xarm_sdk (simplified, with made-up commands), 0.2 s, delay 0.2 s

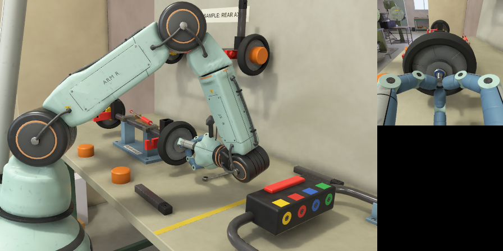R 360 19 102, -1 99 -11, 87 -5 -50, 10, tips 0 -13 132, 11 6 132, -11 6 132. Base. Camera -215 -772 422, 57 78 -25, 81 -59 2
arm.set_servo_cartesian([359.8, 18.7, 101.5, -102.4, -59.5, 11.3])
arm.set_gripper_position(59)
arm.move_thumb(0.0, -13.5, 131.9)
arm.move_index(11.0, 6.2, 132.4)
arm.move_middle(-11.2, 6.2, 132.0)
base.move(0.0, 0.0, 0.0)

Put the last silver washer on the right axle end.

arm.set_servo_cartesian([358.8, 25.7, 100.5, -92.4, -60.0, 2.7])
arm.set_gripper_position(0)
arm.move_thumb(0.0, -11.1, 130.6)
arm.move_index(6.1, 4.1, 129.4)
arm.move_middle(-7.2, 4.3, 129.6)
base.move(0.0, -0.1, 0.0)
